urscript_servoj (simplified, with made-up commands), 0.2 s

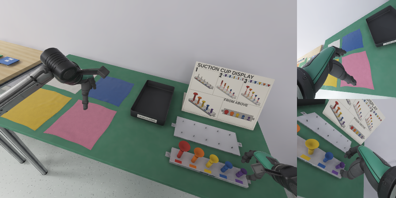R joints -27 54 41 130 46 -74 32, 405 -441 87, 6 -2 -100, 95 -32 7, 48, tips 15 16 124, 24 76 125, 6 83 125, -10 40 66, -21 39 60. L joints 91 43 -64 90 59 -84 42, 623 192 228, 0 0 -100, -100 -1 0, 96, tips 15 12 123, 21 -106 124, 4 -106 125, -13 -107 122, -28 -104 102. Torso joints 242. Base. Camera 191 21 619, 74 -11 -67, -4 -99 11
right: servoj([-0.4649, 0.9443, 0.7128, 2.2720, 0.8086, -1.2923, 0.5601])
right: rq_move(126)
right: set_thumb([0.015, 0.016, 0.124])
right: set_index([0.024, 0.076, 0.125])
right: set_middle([0.006, 0.083, 0.125])
right: set_ring([-0.010, 0.040, 0.066])
right: set_little([-0.021, 0.039, 0.060])
left: servoj([1.5797, 0.7495, -1.1142, 1.5662, 1.0311, -1.4625, 0.7258])
left: rq_move(0)
left: set_thumb([0.015, 0.012, 0.123])
left: set_index([0.021, -0.106, 0.124])
left: set_middle([0.004, -0.106, 0.125])
left: set_ring([-0.013, -0.107, 0.122])
left: set_little([-0.028, -0.104, 0.102])
set_torso([0.242])
set_base([0.000, 0.000, 0.0000])

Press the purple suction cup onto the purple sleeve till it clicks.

right: rq_move(145)
right: set_thumb([0.015, 0.019, 0.124])
right: set_index([0.024, 0.071, 0.125])
right: set_middle([0.006, 0.078, 0.125])
